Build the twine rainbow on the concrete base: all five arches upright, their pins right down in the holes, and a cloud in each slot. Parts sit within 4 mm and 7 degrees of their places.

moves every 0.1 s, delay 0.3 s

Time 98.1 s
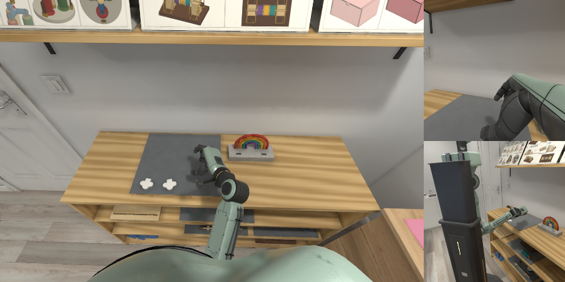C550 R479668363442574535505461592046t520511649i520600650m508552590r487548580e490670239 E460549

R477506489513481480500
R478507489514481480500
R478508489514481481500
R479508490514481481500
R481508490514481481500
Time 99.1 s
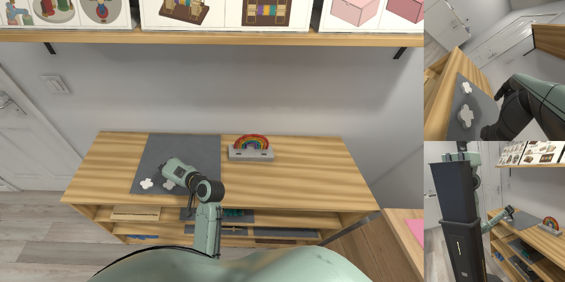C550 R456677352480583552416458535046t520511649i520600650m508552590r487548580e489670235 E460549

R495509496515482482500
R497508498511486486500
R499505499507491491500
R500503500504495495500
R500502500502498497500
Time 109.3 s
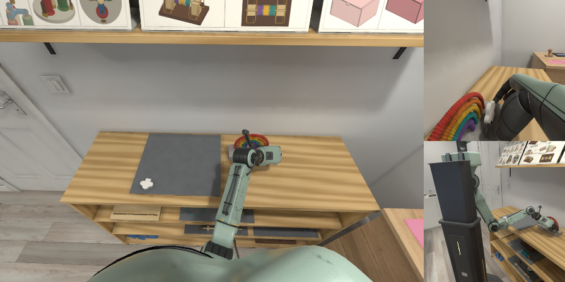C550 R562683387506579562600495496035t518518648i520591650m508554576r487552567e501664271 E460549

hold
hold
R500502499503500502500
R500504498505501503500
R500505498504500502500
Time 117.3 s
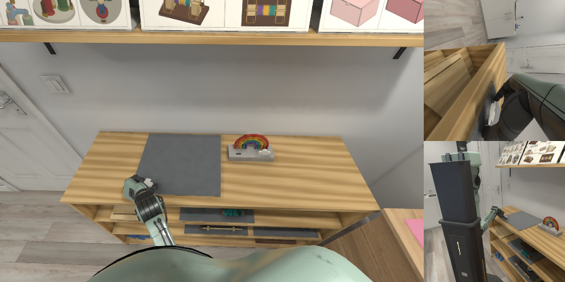C550 R424694350512567573401499517042t517514648i519599650m508552589r487549579e492670235 E460549

Ri501495500
Rt502504500i500495500
Rt502500500i500499500
Rt502504500i501496500m500500499r500500499
Rt502508500i501492499m500500496r500500496
Rt503509500i502491499
Rt502510499i501490499m500500496r500500496
Rm500500496r500500497
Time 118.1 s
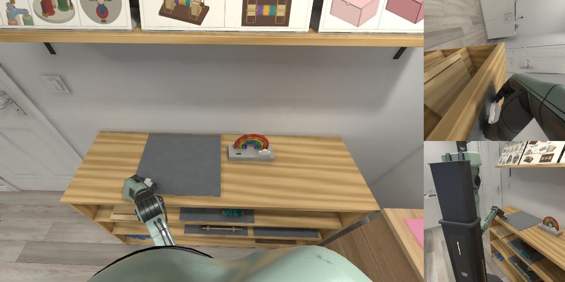C550 R424694350512567573401499517036t517518648i519594650m508552589r487549579e492670234 E460549

Rm500500496r500500497
Ri502490499m500500496r500501497
hold
R500499501t503509499m500500496r500501497
R500497501
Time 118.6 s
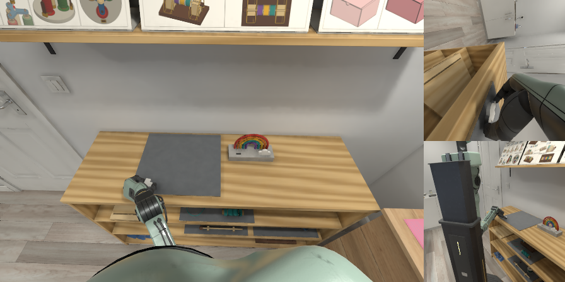C550 R424694350512567573401499517034t517520648i519593650m508552582r487549573e492670234 E460549

R500491500t502509499m500501497r500501497
R500485500
R500479500
R501477500500502501500
R503480503498509506500
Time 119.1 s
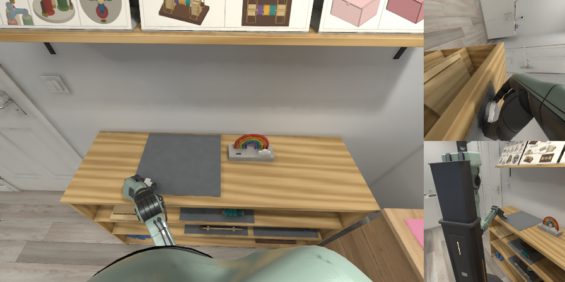C550 R425692350512567573401499517034t519520649i520593650m508553577r487550569e492670235 E460549

R507485506495517512500
R515488509495521514500t499509499m500501500r500501500
R524490512496523514500
R531492515497523514500
R536492516498523513500
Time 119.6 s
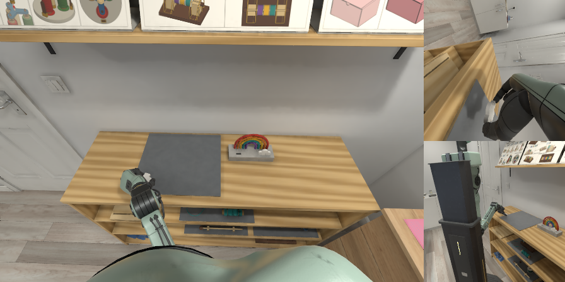C550 R426682351515571569405491530034t519520649i520593650m508553576r487551568e490670237 E460549

R539492517499524512500
R541493517499524512500
R542494516500524512500
R543495515500524511500
R542495514501524511500
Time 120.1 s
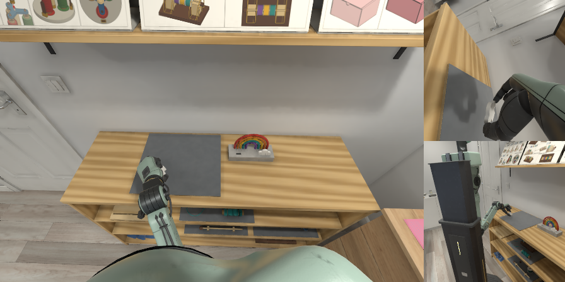C550 R444677358522580556433471568035t518520649i520593650m508554576r487552568e490670237 E460549

R542495514501524512500
R541496513501524512500
R541496513502524512500
R541496512503524511500
R540497511503524511500
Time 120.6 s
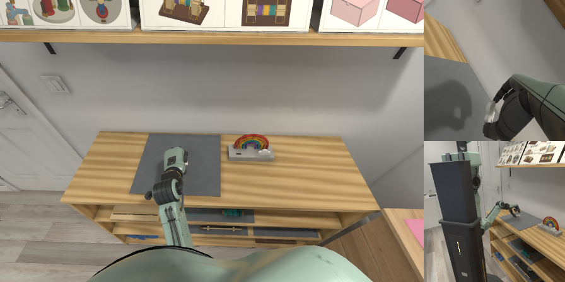C550 R468674366524586545478460589035t518520649i520593650m508554576r487552568e489670239 E460549

R540497511504524512500
R541497511504524511500
R541497511504524511500
R541498510505524511500
R541498509506524511500
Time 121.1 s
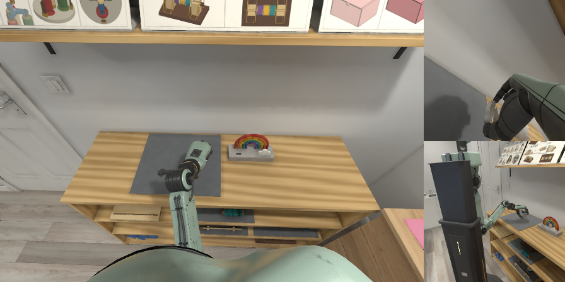C550 R490672372520590539529456585035t518520649i520593650m508554576r487552568e488670246 E460549

R540499508506524510500
R538499507506524510500
R535500506506523511500
R530502506507523511500
R525503506507524511500
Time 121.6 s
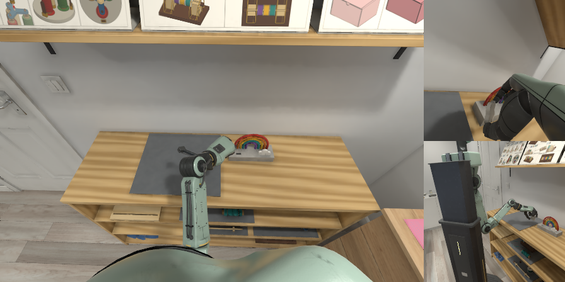C550 R512671378518590540572461557035t518520649i520593650m508554576r487552568e488668256 E460549

R517503505507524511500
R510506506506521510500
R505513512504512506500
R502517516501504502500
R501514514
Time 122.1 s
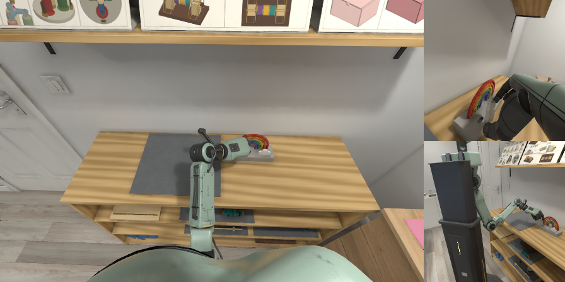C550 R528672381516588545596475514035t518520649i520593650m508554576r487552568e490665268 E460549

R500508509
R500504504
R500502501
hold
R500500500
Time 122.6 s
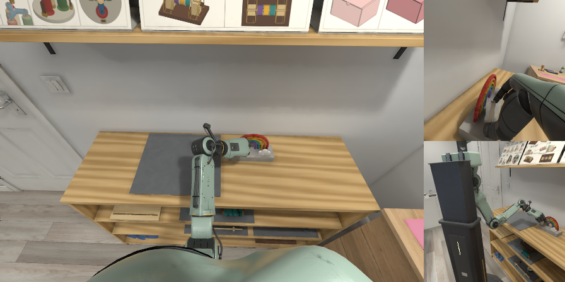C550 R529679388516587546598481502035t518520649i520593650m508554576r487552568e490663275 E460549

hold
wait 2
R500502501
R500505502
R500506502
R500505501
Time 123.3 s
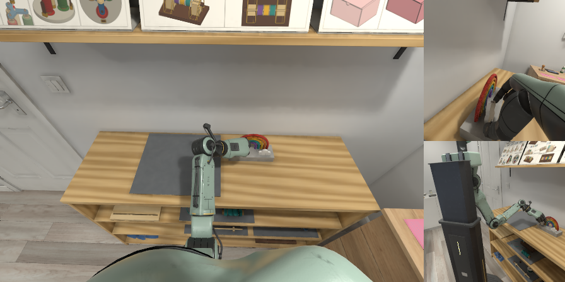C550 R529679388516587546598481502035t518520649i520593650m508554576r487552568e490663275 E460549

R500504501
R500503501
R499501501501500501500
R499501500502501503500
R502502497507501506500
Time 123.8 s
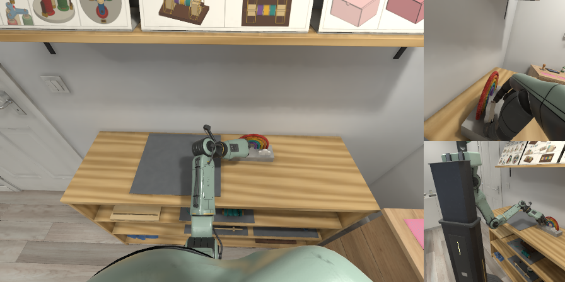C550 R530682389516587546598481502035t518520649i520593650m508554576r487552568e490663275 E460549

R503503495511502509500
R503503495511502508500
R502503497509501506500
R501502498505500504500
R501501499502500502500t502509499
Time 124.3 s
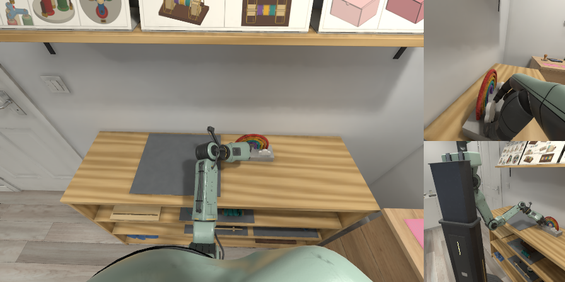C550 R530683389509582556600491498035t518520648i520593650m508554576r487552568e491664272 E460549

R500500500
hold
hold
hold
hold
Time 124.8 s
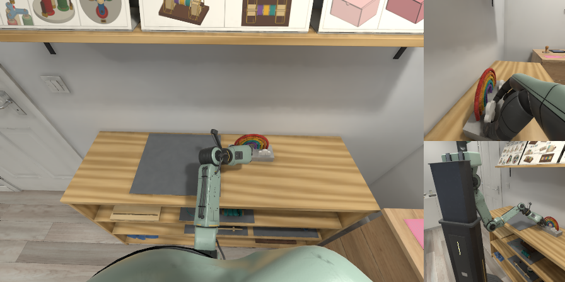C550 R530684388505579561600496497035t518520649i520593650m508554576r487552568e491666268 E460549

R500503498506500502500
R501506496511499504500
R501506495509499503500
R500506497505500502500
R500506500
R500505501t500507499i500493499
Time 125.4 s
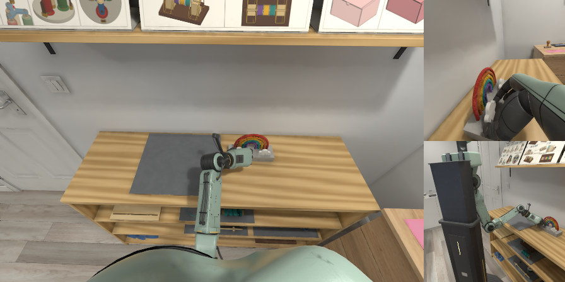C550 R531685387502573569600499498035t519520649i520593650m508554576r487552568e492667263 E460549

R500503500t500502500i500497500
Rt500499500i501500500
Ri501500500
Rt499499500i500501500
Rt499498500
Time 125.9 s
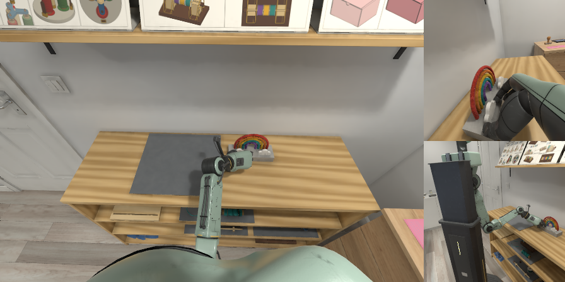C550 R531687387501571571600500498035t519520649i519594650m508554576r487552568e492668261 E460549

Rt499496500i500502500
Rt499492500i500506500m500499504r500499503
Rt499491500i500507500m500498508r500499506
Rt499492500i499506500m500498509r500499506
Rm500500507r500499506
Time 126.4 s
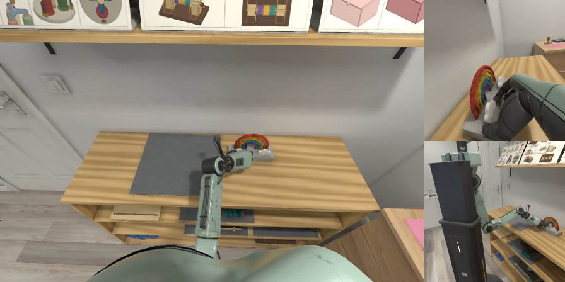C550 R531687387501571571600501498039t520517649i520596650m508554576r487552568e492668260 E460549

Rt500501500m500500505r500498505
Rt500503500r500498505
Ri499501499m500500502r500499503
hold
R500500499t501498500i499504499
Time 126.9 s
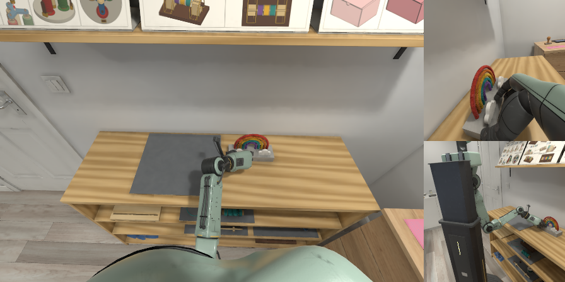C550 R531687387501571571600500498048t519510649i520602650m508552588r487549577e492668260 E460549

R500498495t501494500i499508500
R499495489t500494500i499509500
R499490480i500502500
R499485473i501498500
R500475472i501497501
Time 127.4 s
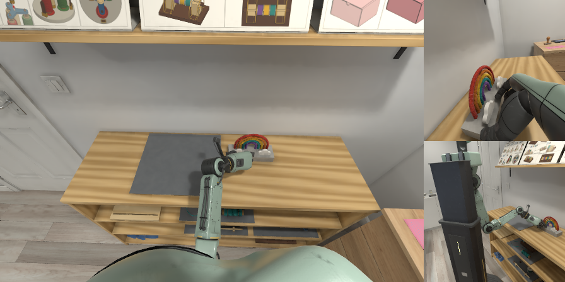C550 R531686385501571571600500498053t520508649i519608649m508552589r487548580e491668259 E460549

R500467474
R499469481
R499477489
R500486495
R500492498
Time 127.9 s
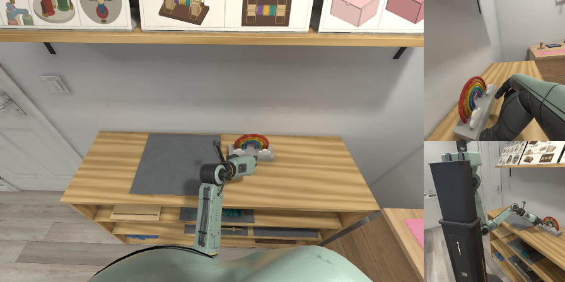C550 R530674371501571571600500498055t519505649i519607650m508552589r487548580e491669250 E460549

hold
R500499500
hold
hold
hold
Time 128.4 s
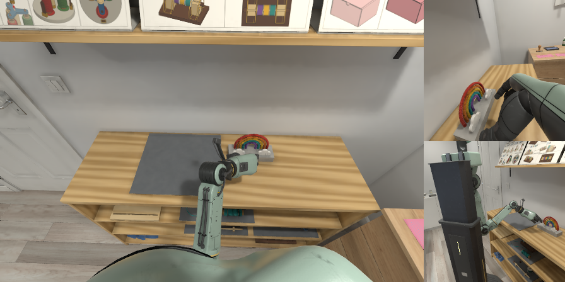C550 R530668369501571571600500498055t519505649i519607650m508552589r487548580e491669250 E460549

hold
hold
hold
hold
hold
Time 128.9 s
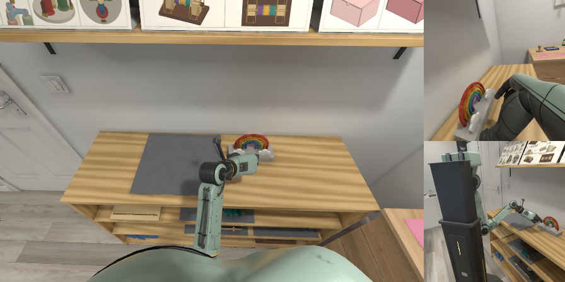C550 R530668369501571571600500498055t519505649i519607650m508552589r487548580e491669250 E460549

hold
hold
hold
hold
hold
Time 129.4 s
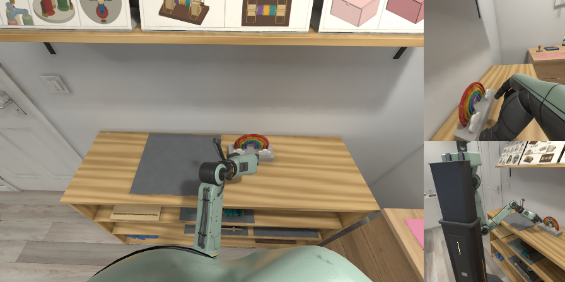C550 R530668369501571571600500498055t519505649i519607650m508552589r487548580e491669250 E460549

done
